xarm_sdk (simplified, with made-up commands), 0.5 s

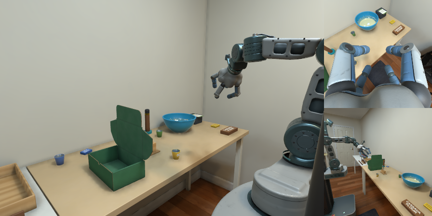R 437 -278 399, 62 -45 -64, -78 -31 -54, 66, tips 0 -43 157, 42 0 157, 0 43 158, -43 0 157. Base. Camera -126 557 504, 77 -61 -20, -62 -78 0
arm.set_servo_cartesian([436.7, -277.7, 399.1, -139.6, -32.9, -93.2])
arm.set_gripper_position(352)
arm.move_thumb(0.0, -42.9, 157.0)
arm.move_index(42.2, 0.0, 157.4)
arm.move_middle(0.0, 42.5, 157.9)
arm.move_ring(-42.6, 0.0, 157.4)
base.move(0.0, 0.0, 0.0)

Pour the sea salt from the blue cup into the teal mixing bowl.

arm.set_servo_cartesian([435.8, -280.0, 398.2, -139.6, -32.8, -93.2])
arm.set_gripper_position(353)
arm.move_index(42.5, 0.0, 158.1)
arm.move_middle(0.0, 42.4, 157.9)
arm.move_ring(-43.2, 0.0, 157.5)
base.move(-35.2, -1.6, 5.4)
